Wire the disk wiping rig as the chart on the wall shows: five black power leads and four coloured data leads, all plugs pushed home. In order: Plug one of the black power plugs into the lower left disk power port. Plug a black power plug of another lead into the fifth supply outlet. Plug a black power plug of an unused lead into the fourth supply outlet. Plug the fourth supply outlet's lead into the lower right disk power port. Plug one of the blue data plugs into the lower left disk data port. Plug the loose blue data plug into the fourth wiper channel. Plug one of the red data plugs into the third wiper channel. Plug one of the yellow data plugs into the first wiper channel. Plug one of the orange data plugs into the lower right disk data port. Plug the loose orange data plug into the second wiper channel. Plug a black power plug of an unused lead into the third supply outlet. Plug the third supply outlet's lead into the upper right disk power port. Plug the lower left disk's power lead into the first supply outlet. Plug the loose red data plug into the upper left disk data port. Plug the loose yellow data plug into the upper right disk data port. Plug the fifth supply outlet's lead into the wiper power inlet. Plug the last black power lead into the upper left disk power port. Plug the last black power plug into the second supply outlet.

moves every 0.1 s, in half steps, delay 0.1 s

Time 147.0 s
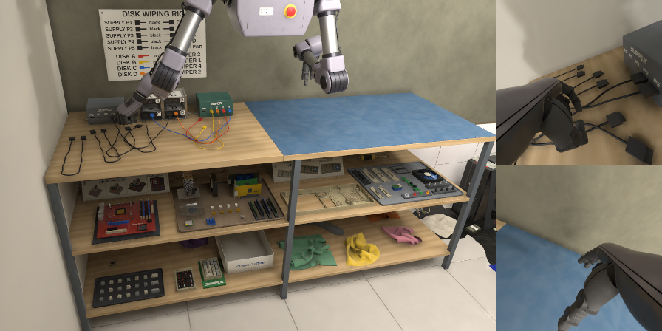C528 R578637736500600500508500600096t515488623i526605624m505606625r484606622l460602603e591607634 L370673659492598515584498555005t515468608i522439609m505457574r489460566l473462559e431597596

L406514481
L427510485
L448508488
L473504495
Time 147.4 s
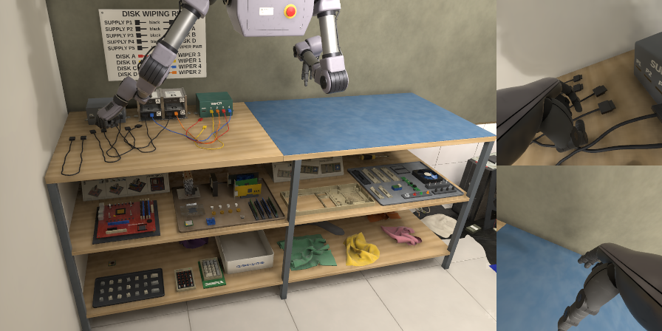C528 R578637736500600500508500600096t515488623i526605624m505606625r484606622l460602603e591607634 L350676655492599515584498554005t515468608i522439609m505457574r489460566l473462559e421594601

hold
hold
hold
hold
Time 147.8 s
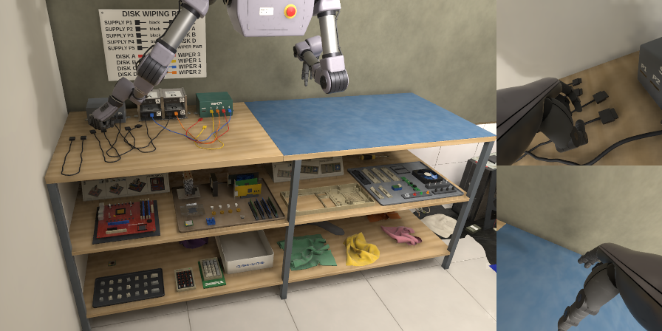C528 R579636736500600500508500600096t515488623i526605624m505606625r484606622l460602603e591607634 L347676654492598515584498554005t515468608i522439609m505457574r489460566l473462559e420593603

hold
hold
L500502500
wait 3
L493504519500494500500
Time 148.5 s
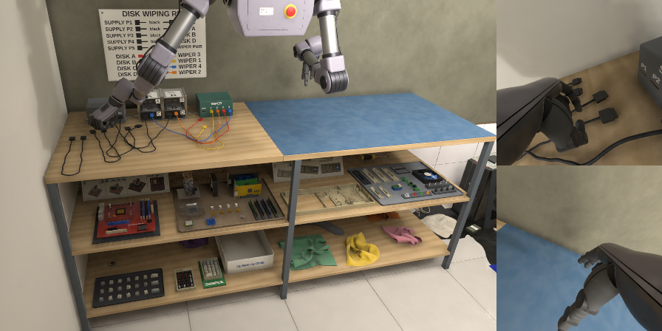C528 R578636736500600500508500600096t515488623i526605624m505606625r484606622l460602603e591607634 L347677654492598515584498554005t515468608i522439609m505457574r489460566l473462559e420594603

L486510536500490500500
L487520535500492500500
L495530516500496500500
L499530502
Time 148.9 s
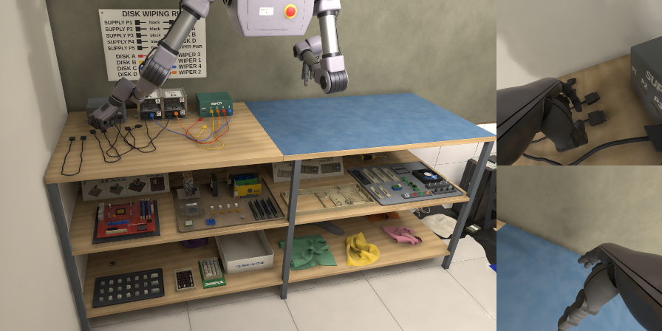C528 R578636736500600501508499600096t515488623i526605624m505606625r484606622l460602603e591607634 L345679660492598515581498558005t515468608i522439609m505457574r489460566l473462559e421597612

L500526500
L500514500
hold
L500502500t500501500
